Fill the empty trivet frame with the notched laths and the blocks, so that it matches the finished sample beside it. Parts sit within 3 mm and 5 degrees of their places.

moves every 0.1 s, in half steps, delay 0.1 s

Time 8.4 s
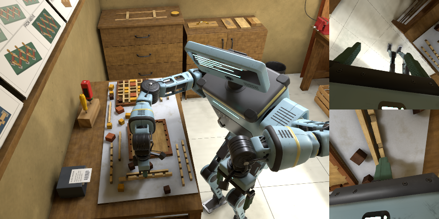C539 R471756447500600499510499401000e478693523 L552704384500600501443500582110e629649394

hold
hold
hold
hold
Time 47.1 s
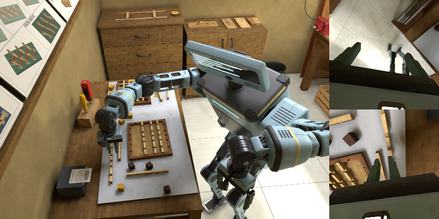C539 R431745472501600500401501487021e471694540 L552705384500600501443500582110e629649394

R484518487
hold
hold
R500500500
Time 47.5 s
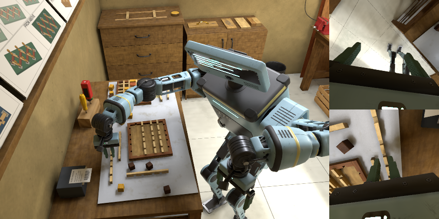C539 R428748470500600500401500487021e473695532 L552704384500600501443500582110e629649394

hold
R500510500
R500522500
R498540502
R498554500498500500500
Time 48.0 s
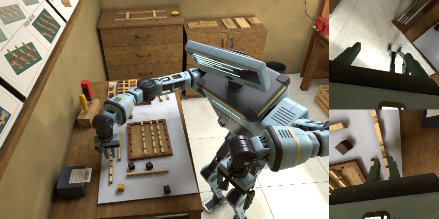C539 R428750470500600500401500487021e473697532 L552704384500600501443500582110e629649394

R500546500
R500524500
R500506500
hold
